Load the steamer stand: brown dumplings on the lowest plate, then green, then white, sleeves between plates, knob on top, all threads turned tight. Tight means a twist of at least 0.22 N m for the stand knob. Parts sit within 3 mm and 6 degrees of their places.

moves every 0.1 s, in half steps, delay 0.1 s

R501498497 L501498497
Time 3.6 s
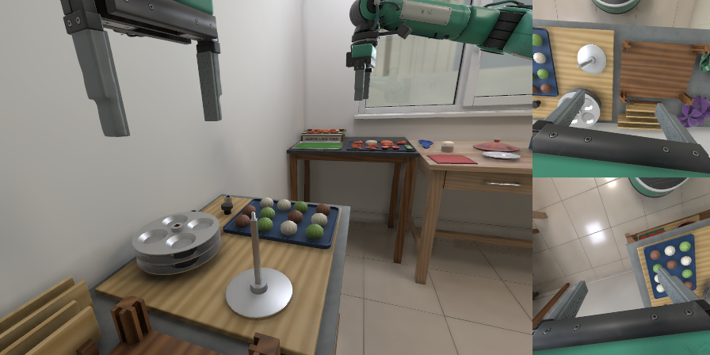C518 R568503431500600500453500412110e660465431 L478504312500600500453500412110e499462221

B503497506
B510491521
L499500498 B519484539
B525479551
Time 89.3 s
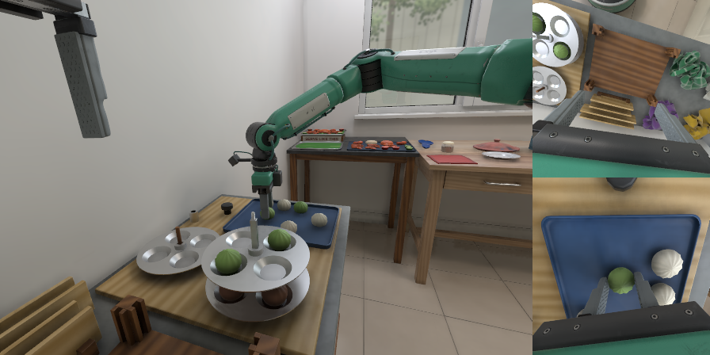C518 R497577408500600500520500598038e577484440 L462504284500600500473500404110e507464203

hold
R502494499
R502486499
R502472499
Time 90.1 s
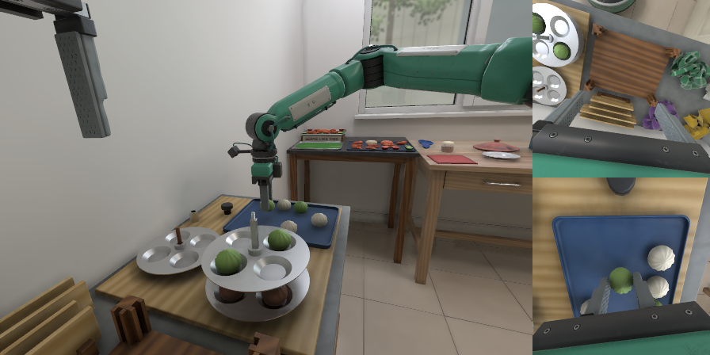C518 R498571408500600500520500598036e578482440 L462504284500600500473500404110e507464203

hold
R508476488
R519454474
R533450450
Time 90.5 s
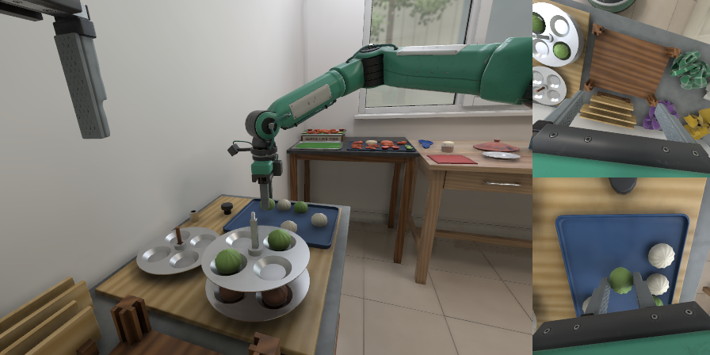C518 R499566406500600500520500598036e580480441 L462504284500600500473500404110e507464203

R547458429e505472498
R550466416e499472494
R548470411e490474487
R542472407e478478481
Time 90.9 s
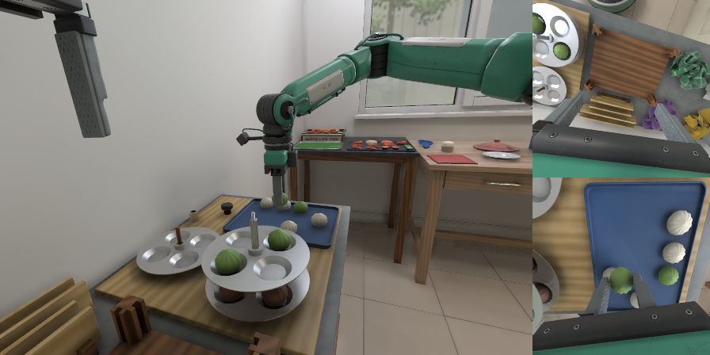C518 R508559388500600500520500598036e580473439 L462504284500600500473500404110e507464203

R534470404e469478475
R524470402e461476467
R515470401e452476456
R503470400e443478447
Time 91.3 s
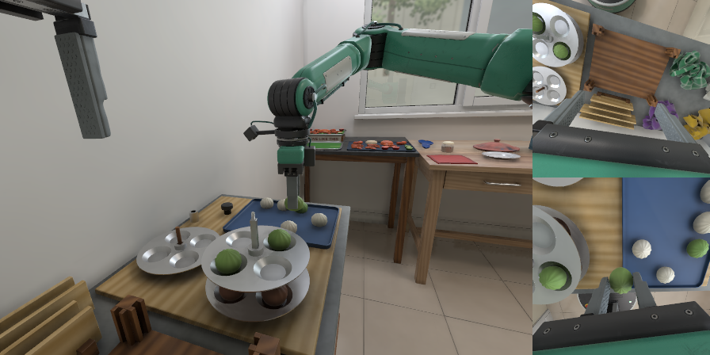C518 R513553367500600500520500598036e573468433 L462504284500600500473500404110e507464203

R493470400e438480440
R480470402e437482434
R472474403
R465482406
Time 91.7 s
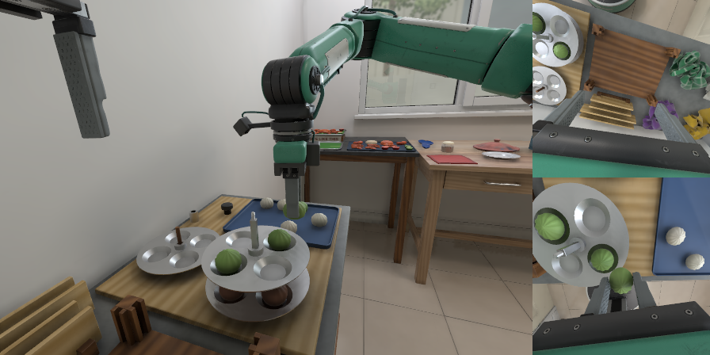C518 R510547349500600500520500598036e563464423 L462504284500600500473500404110e507464203

R462492410
R465516422
R470540439
R483548466
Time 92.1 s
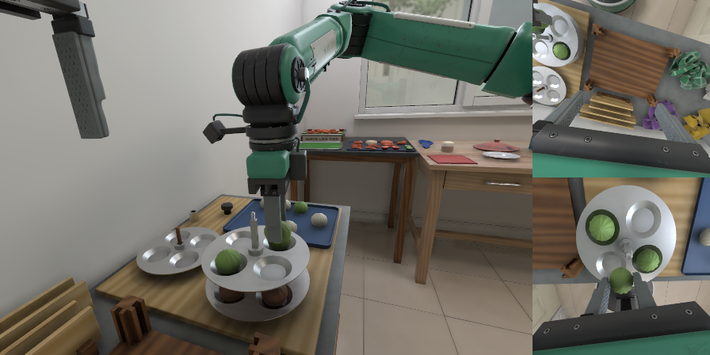C518 R500550329500600500520500598036e547466404 L462504284500600500473500404110e507464203

R496542491
R503524501
hold
R503498501
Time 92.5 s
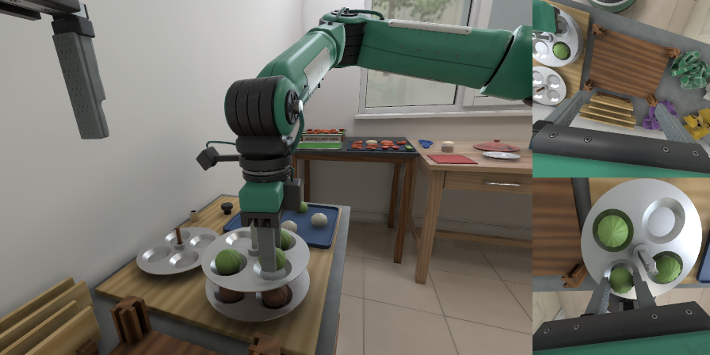C518 R500556327500600500520500598036e545470402 L462504284500600500473500404110e507464203

hold
hold
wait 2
R502498504
hold
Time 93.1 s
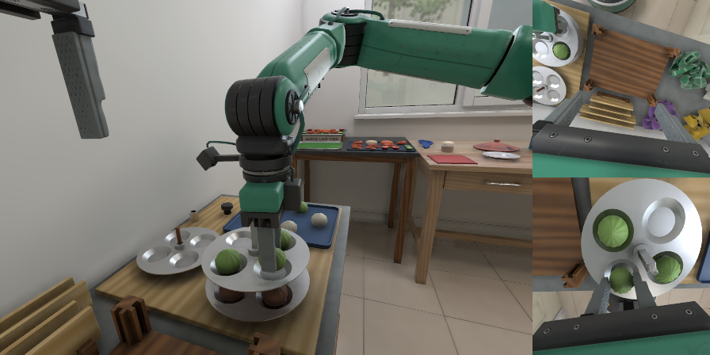C518 R500556327500600500520500598036e545470402 L462504284500600500473500404110e507464203

hold
hold
R504504500
R504510500e495504494
R504512498
